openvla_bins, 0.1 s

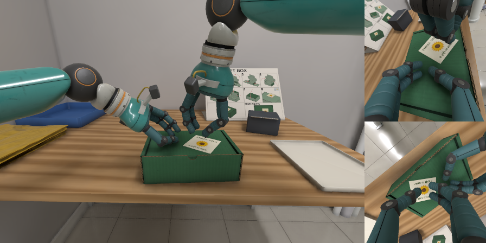R 42 15 377, -14 85 51, -82 -39 42, 14, tips 0 -16 146, 12 15 147, -12 15 147. L -24 35 431, 71 46 52, 12 65 -75, 11, tips 0 15 145, 12 -14 146, -12 -14 146. Base. Head 0 18. Camera 260, 0 -95 -31

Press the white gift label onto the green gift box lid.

130 128 129 130 126 131 28 128 128 128 128 128 128 128 128 128 128 128 128 128 128 128 43 128 128 128 128 128 128 128 128 128 128 128 128 128 128
